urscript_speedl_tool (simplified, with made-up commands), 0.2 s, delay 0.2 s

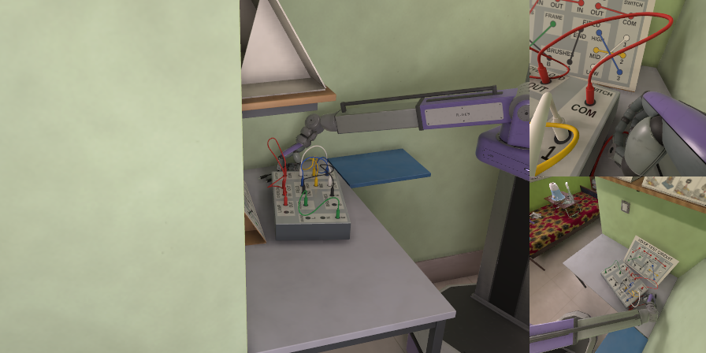R 93 1089 2064, 4 88 -47, -100 3 -2, 0, tips 17 41 104, 20 53 103, 6 36 87, -9 31 78, -18 32 70. Base. Camera 1928, 0 47 88, 100 0 0

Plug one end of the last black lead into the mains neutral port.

speedl(in_tool([0.017, 0.001, 0.010, 0.00, 0.00, 0.00]), a=5)
rq_move(254)
set_thumb([0.005, 0.021, -0.011])
set_index([0.005, -0.018, -0.012])
set_middle([0.000, -0.005, -0.010])
set_ring([0.000, -0.002, -0.008])
set_little([0.003, -0.005, -0.018])
set_base([0.000, 0.000, 0.00])
